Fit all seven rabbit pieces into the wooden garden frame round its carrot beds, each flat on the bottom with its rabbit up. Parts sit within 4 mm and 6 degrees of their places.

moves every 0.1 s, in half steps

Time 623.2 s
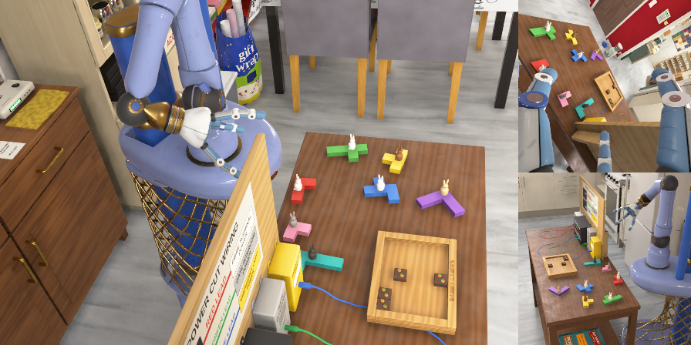C543 R468698495588547505523466409142t500418647i571541647m429541647e436627558

hold
R500494500
R500480500e500482500
R500464500e500464500
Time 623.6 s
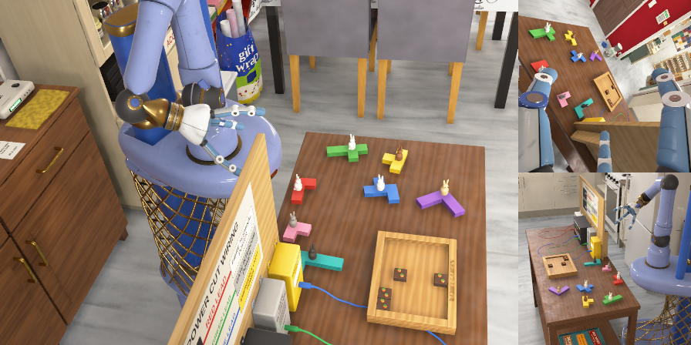C543 R468695495588547505523466409142t500418647i571541647m429541647e436626558

R500456500e500456500
R500456500e499458502
R500462500e499458497
R500476500e500468496
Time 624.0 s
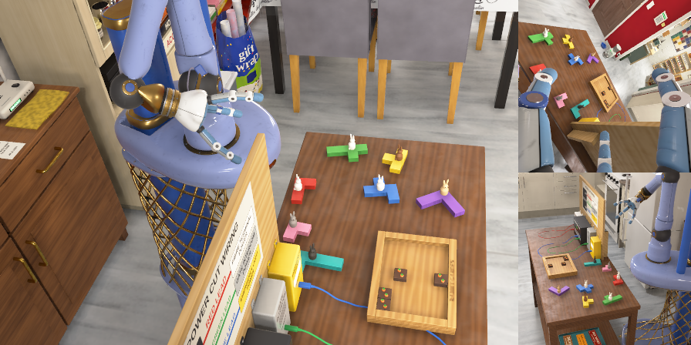C543 R468686495588547505523466409142t500418647i571541647m429541647e436617558

hold
hold
hold
R500498500
hold
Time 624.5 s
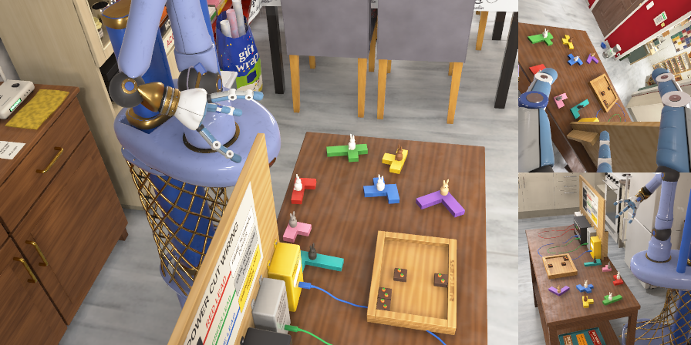C543 R468686495588547505523466409142t500418647i571541647m429541647e436615558

R507502504502498501500t500505500i496498500m504498500
R525508513507492504500t500510500i491495500m509495500
R544514525513484509500t500511500i490494500m510494500
R560520536518478514500t500509500i491495500m509495500
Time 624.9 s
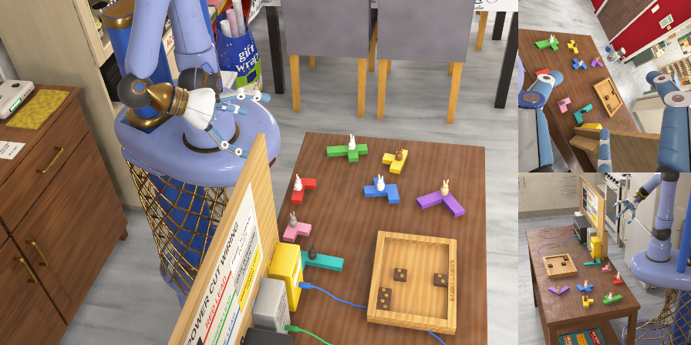C543 R471687497587549511528470409132t500426647i564537647m436537647e436615557

R570524547519474516500t500507500i491495500m509495500
R572526557519472521500t500505500i491495500m509495500
R568526564516472522500t500505500i491495500m509495500
R563526571513472523500t500506500i491495500m509495500
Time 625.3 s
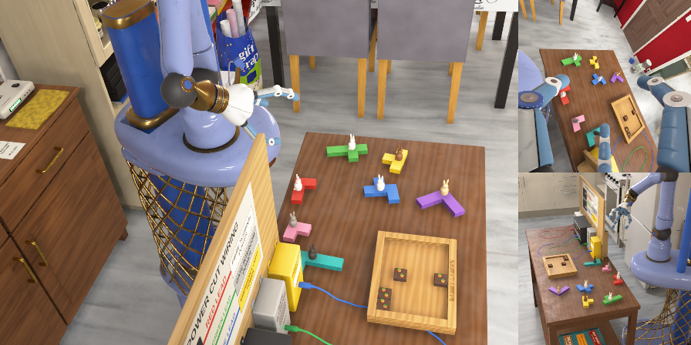C543 R488694511572559537551490415106t500436647i551530647m449530647e438615557

R556526574512474524500t500508500i491494500m509494500
R550526578510474525500t500508500i491494500m509494500
R545526579506474523500t500508500i490494500m510494500
R538524580504474522500t500508500i490494500m510494500
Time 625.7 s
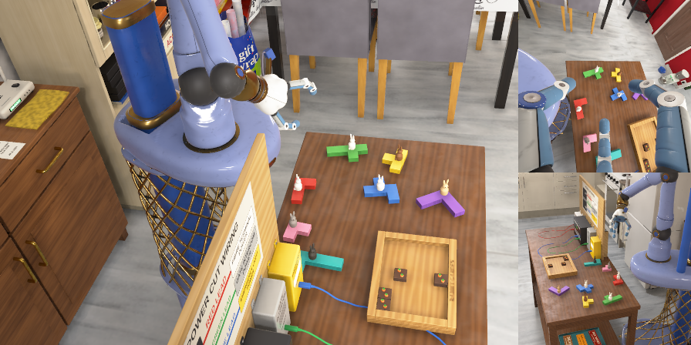C543 R497700527554566552566506425085t500445647i542524647m458524647e439615558

R529520575502478521500t500508500i489494500m511494500
R520516562500482518500t500509500i489494500m511494500
R511510544499488511500t500512499i489494499m511494499
R505504521500494504500t500512499i494497499m506497499
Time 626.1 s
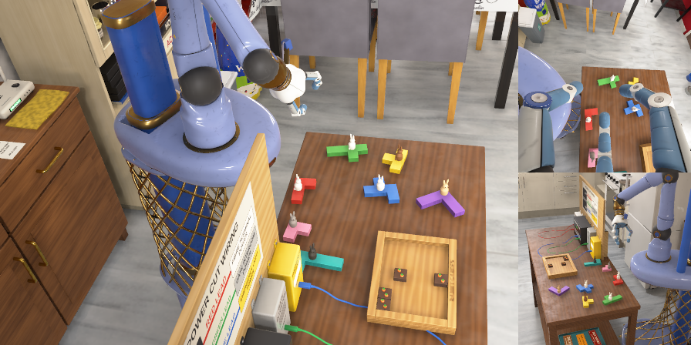C543 R502704543533573560576517437054t500458647i527516647m473516647e440615560

Rt500512500i495497500m505497500
Rt500512500
Rt500502500i495497499m505497499
Rt500512496i482490492m518490492
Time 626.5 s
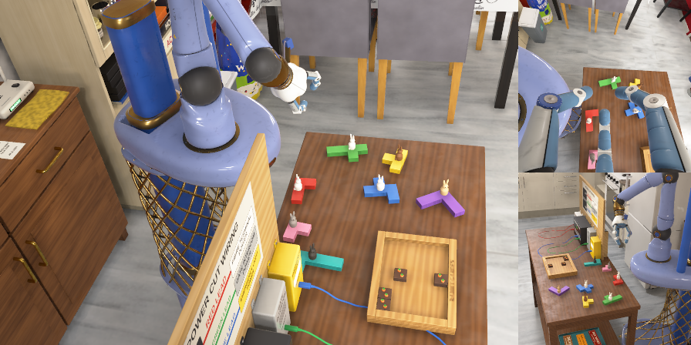C543 R502704544532573560576518438037t500471647i522513647m478513647e440615560

R501500498t500502500i499499500m501499500
R503502495499502502500t500510497i492495496m508495496
R509504491502504505500t500498502i509505504m491505504
R515508488502508510500
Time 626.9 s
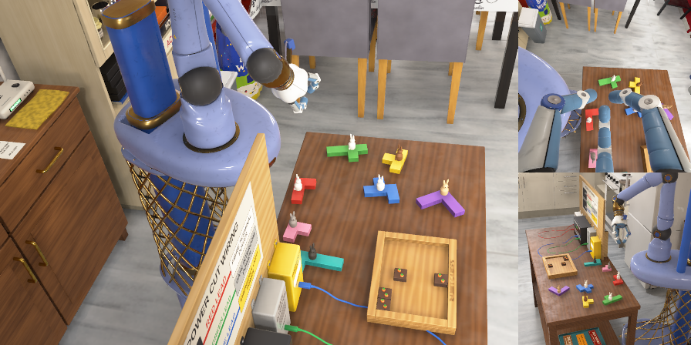C543 R503705543532573560575519436021t500478645i514508644m486508644e440615558

R523514482502512514500m492505503
R530520477502514519500i503502501
R537530472502516523500i501501500m499501500
R545542469501520528500e541510442
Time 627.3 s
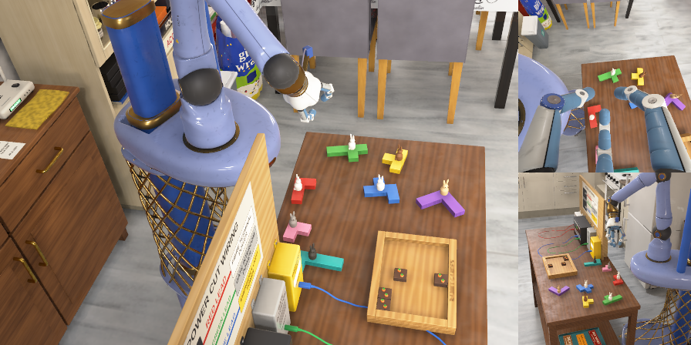C543 R510710538527577558564531430035t500475647i522513647m478513647e445616548

R551552470497524532500e559514451
R561566473491528536500e573518459
R564576472486528536500e584524469
R562582476480528535500e589530485
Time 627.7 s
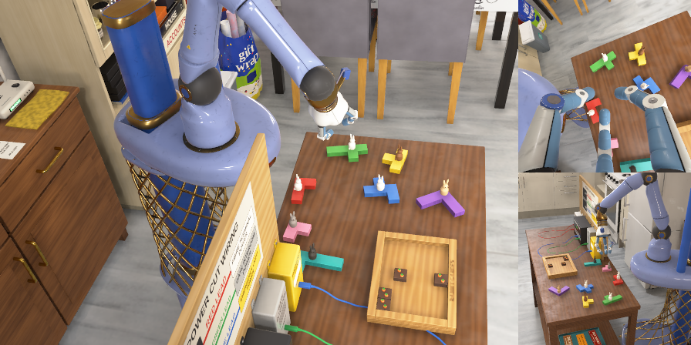C543 R520721532518584552544540420035t500475647i522513647m478513647e461620538

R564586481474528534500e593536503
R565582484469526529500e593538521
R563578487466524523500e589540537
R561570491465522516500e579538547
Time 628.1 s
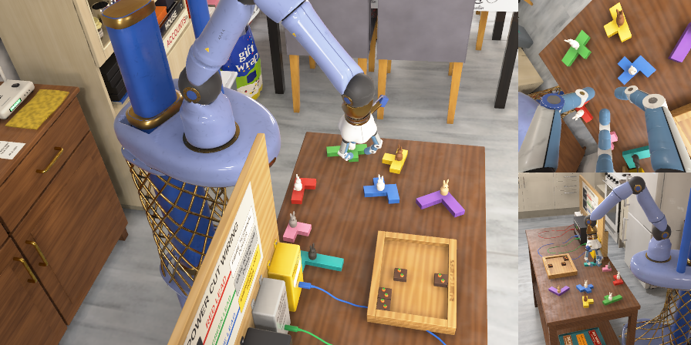C543 R535742527503595530516529406035t500475647i522513647m478513647e482629541

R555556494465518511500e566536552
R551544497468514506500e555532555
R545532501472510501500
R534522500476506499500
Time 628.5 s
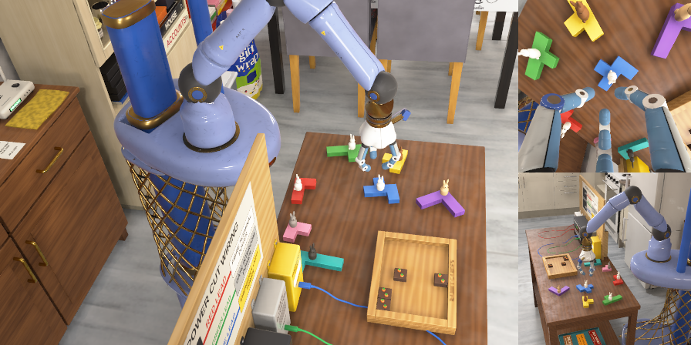C543 R547753526499600508504508400035t500475647i522513647m478513647e494637552

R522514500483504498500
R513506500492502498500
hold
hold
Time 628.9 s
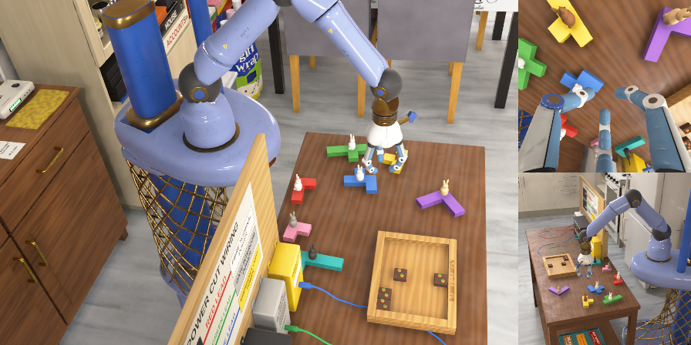C543 R550755526500600500502500400035t500475647i522513647m478513647e496639556

hold
R490496493497504492500
R481492484493508483500
R465486468489514469500
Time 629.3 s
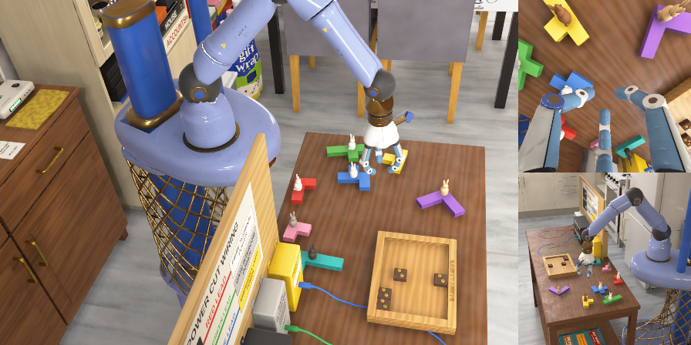C543 R548754524506600498499498400035t500475647i522513647m478513647e493636555

R451484455485522459500
R446488452488524462500
R451496455490522472500
R457500457491520478500
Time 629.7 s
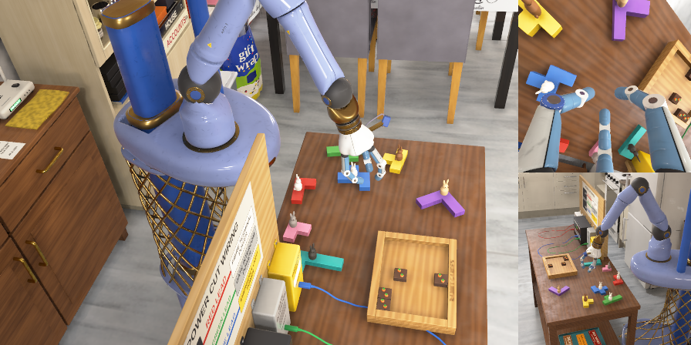C543 R540752515529595488483493402035t500475647i522513647m478513647e480627547

R448500448493524478500
R430498430494530481500
R424496420499536488500
R424498420504538497500
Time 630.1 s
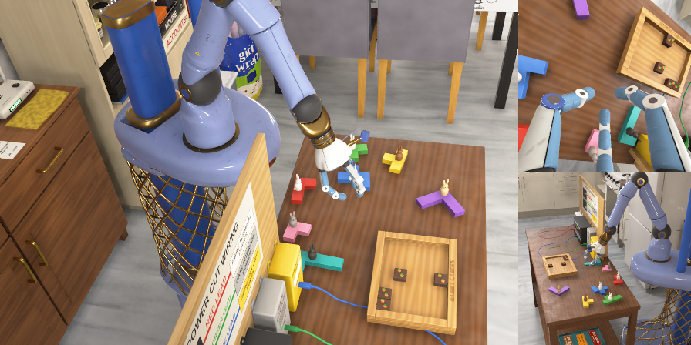C543 R525752499539589475459492409035t500475647i522513647m478513647e466624531

R430502426507536508500
R441504436511530514500
R451502443513526518500
R450504440515528523500e572522539
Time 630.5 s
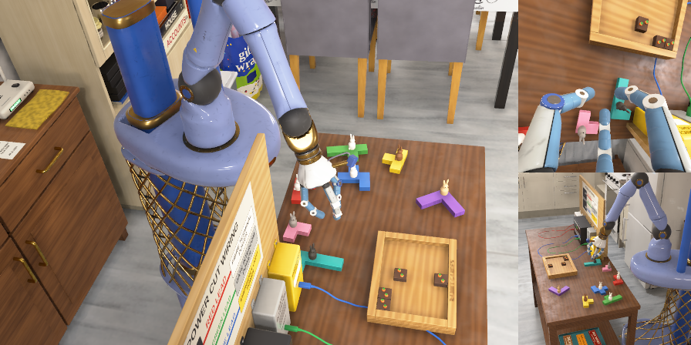C543 R511752485525593474439495421035t500475647i522513647m478513647e470625534

R444508433520532531500
R447510437519530532500
R463508454514522525500
R481506477508512515500
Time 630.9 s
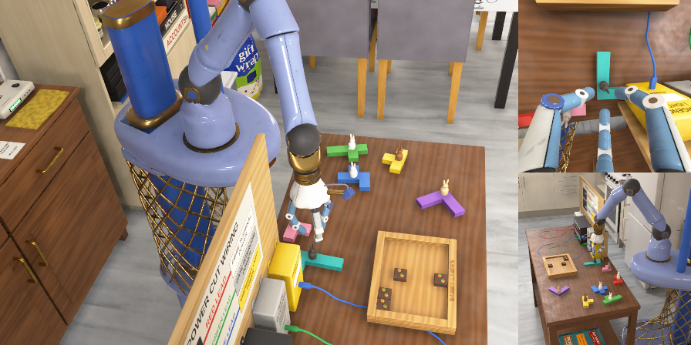C543 R501754473503599484427491433035t500475647i522513647m478513647e484633535

R491502491
hold
R500498500499500502500
hold
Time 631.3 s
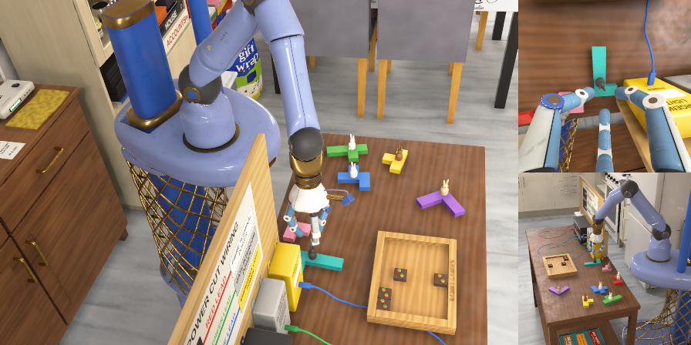C543 R500755471498599486425489435035t500475647i522513647m478513647e486634535

hold
hold
R500518500
R502538501500502500500
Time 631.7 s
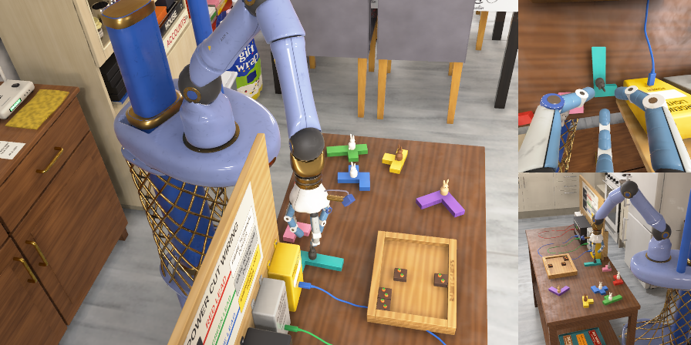C543 R500756472498599486425489435035t500475647i522513647m478513647e487635534

R500554500
R500562500
R499556502501500498500
R499542502
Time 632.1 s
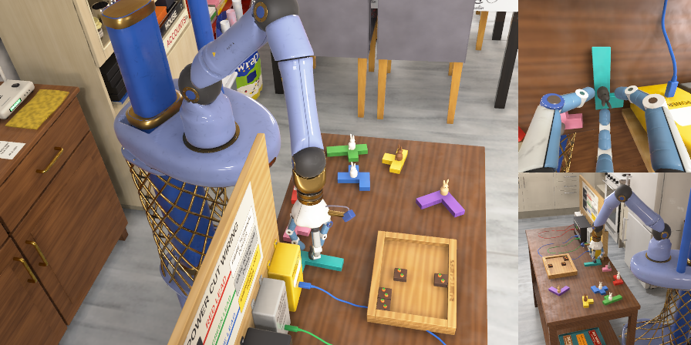C543 R500769472497599486424489436035t500475647i522513647m478513647e491641528

R500526500
R500516500
hold
hold
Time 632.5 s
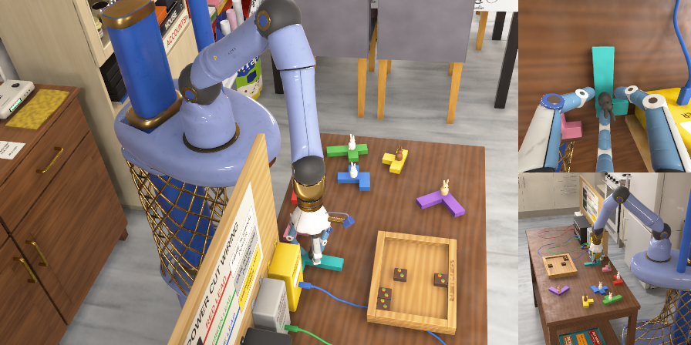C543 R500773472498599486424490436035t500475647i522513647m478513647e492644525

hold
hold
Rt500503500i497498500m503498500
Rt500509500i492495500m507496500
Rt500508500i494496500
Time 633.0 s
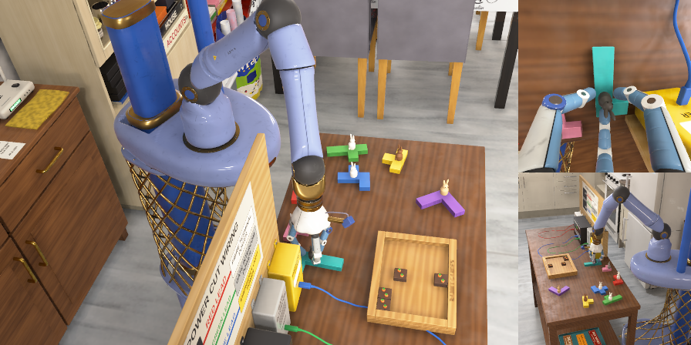C543 R500773472498599486424490436028t500478647i519511647m481511647e492643525

Rt500509496i488493494m512493494
Rt500502500i498499500m502499500
Rt500503499i496498499m503498499
Rt500515493i481490490m518490490
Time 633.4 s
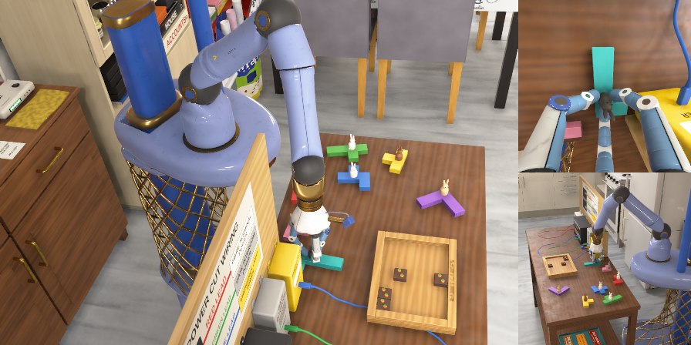C543 R500773472498599486424490436018t500483646i515508646m485509646e492643525

Rt500526484i468482474m532482475
R500498500t500529480i465480468m535480468
R500490500t500528481i466481470m534480470
R500482500t500527482
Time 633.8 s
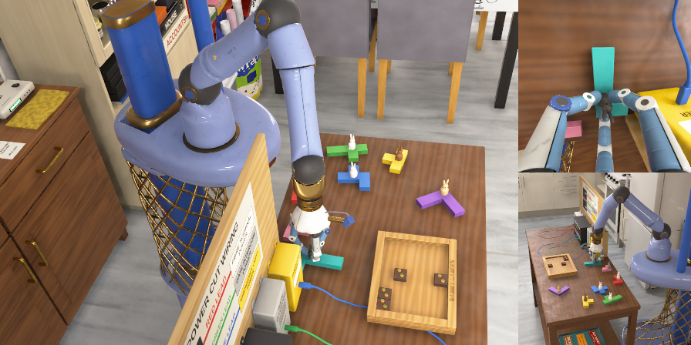C543 R500772472498599486424490436013t500486645i513507645m487508645e492643525

R500470500t500528481i466480469m535480469
R500460500
R500460500
R500470500
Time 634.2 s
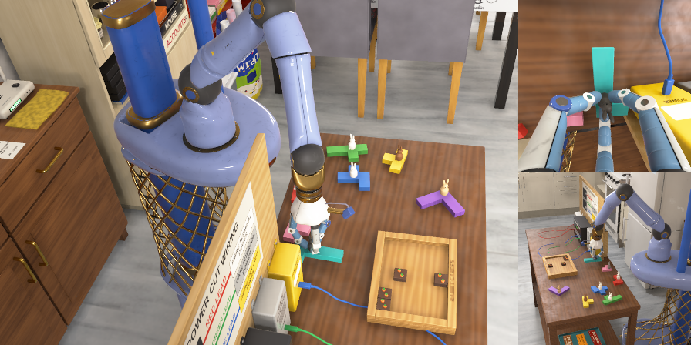C543 R500764472498599486424490436013t500486645i513507645m487508645e489639530

R500482500
hold
hold
hold
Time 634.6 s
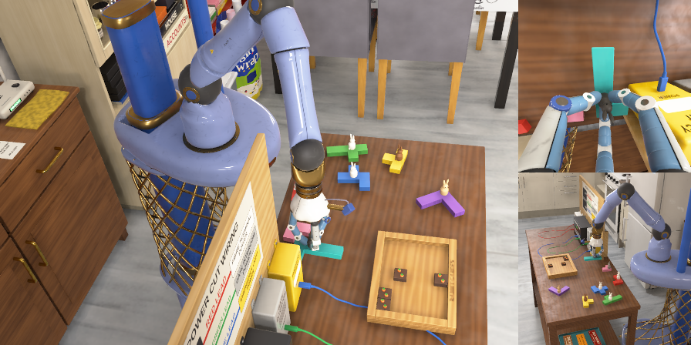C543 R500762472498599487424490436013t500486645i513507645m487508645e489638531

R514494498
R532486499
R559478499500498500500
R581476499502496501500
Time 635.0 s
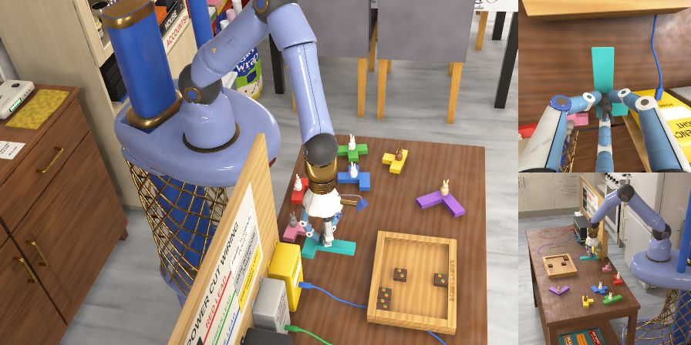C543 R507759472498599487425490435013t500486645i513507645m487508645e491639534

R596482498
R603492497500498500500
R605498498500496500500
R605500498502496501500
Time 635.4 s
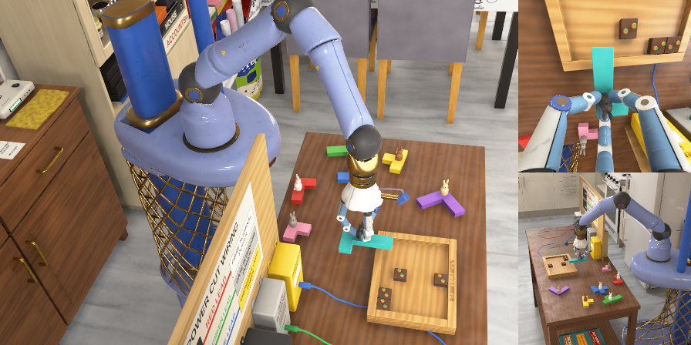C543 R529757471497599488426489433013t500486645i513507645m487508645e500647537

R605502498503496499500
R605504498501496498500
R600508498
R591514498501498498500
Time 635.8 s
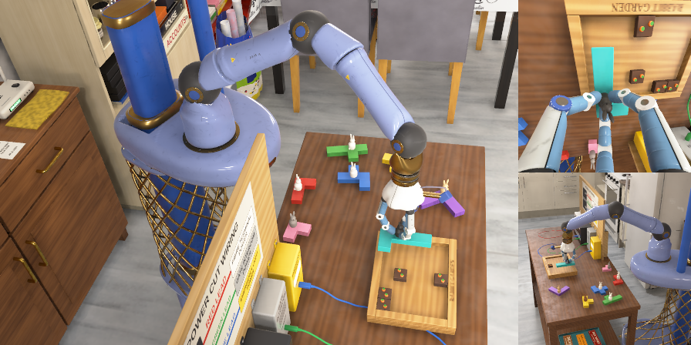C543 R554758472496599489428490431013t500486645i513507645m487508645e508659536

R566514498
R541510499501498498500
R519504498
R505502498
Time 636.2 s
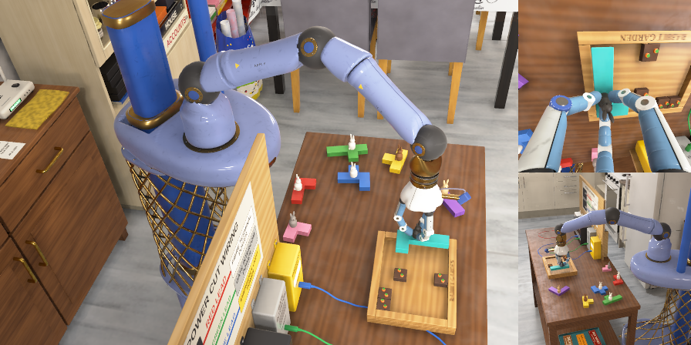C543 R562760471496599489429490431013t500486645i513507645m487508645e512668533

R501498498499500497500
R500498500
hold
Ri465481469m535479468
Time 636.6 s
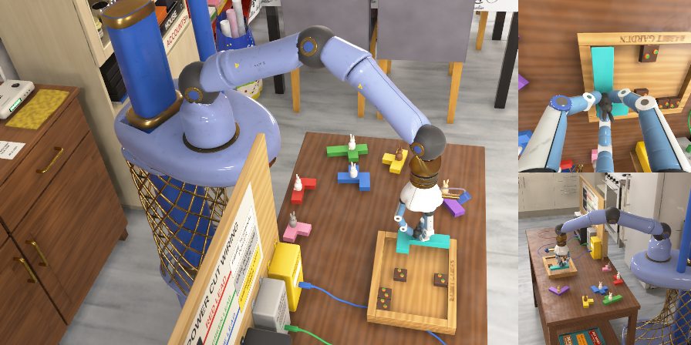C543 R562760471497599489429491431013t500486645i513507645m487508645e512668533

hold
hold
R498502499
R498506499
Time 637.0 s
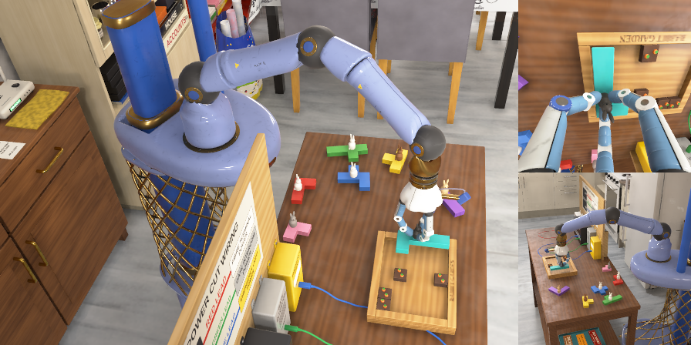C543 R562761471497599489429491431013t500486645i513507645m487508645e512668533

R498508499
R497508501503500499500
R499510502
R500510500
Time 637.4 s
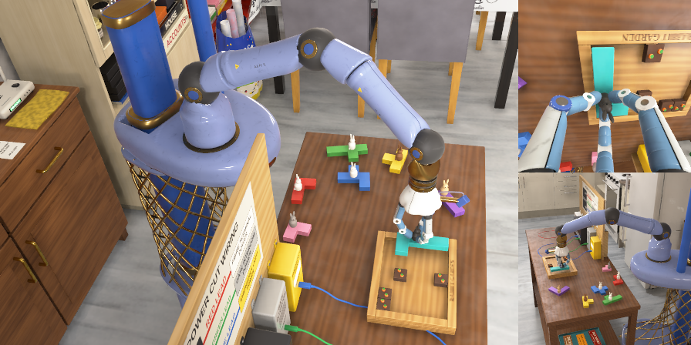C543 R562763472498600490429492430013t500486645i513507645m487508645e512668532

R501508498
R498508499
R498510499
R500510500
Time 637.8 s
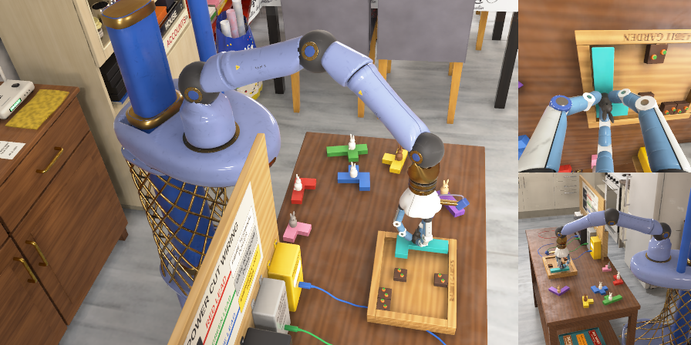C543 R562765471498600490429492430013t500486645i513507645m487508645e512670532

R500510500
R500508500
R502508501
R504508502
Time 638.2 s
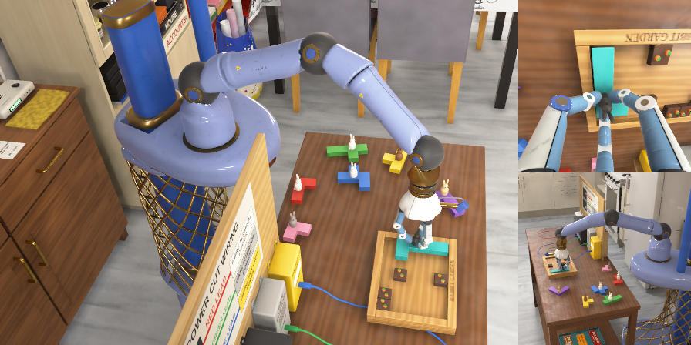C543 R562767471498600490429492431013t500486645i513507645m487508645e513671531

R502508501
R499508502
hold
R500504500
hold
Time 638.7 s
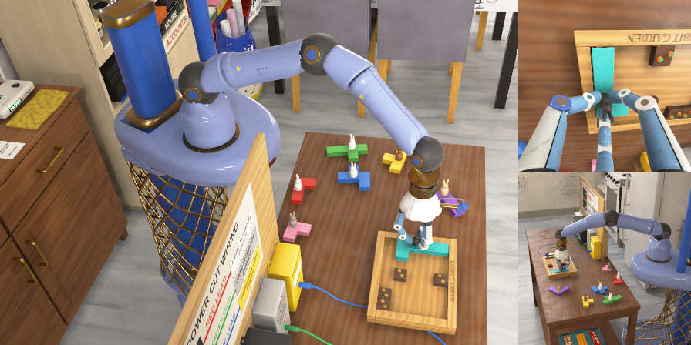C543 R562768472498599490429492431013t500486645i513507645m487508645e513672531

hold
R500502500t500515492i480489487m520488487
R500500500t500501500i499500500m501500500
Rt500499500i501500500m499500500
Rt500499500i501500500m499500500
Rt500498499i501500499m499500499
Rt500498499i501501499m499501499
R500498500t500492500i506504500m494503500
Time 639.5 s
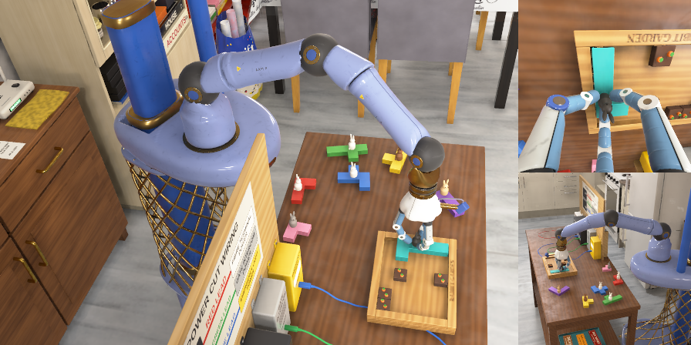C543 R562768472498600490429492431019t500483645i515508646m484509646e513672531

R500494500t500493501i507504501m494504501
R500482500i505503501m495503501
R500468500t500498501m498501501
R500446500
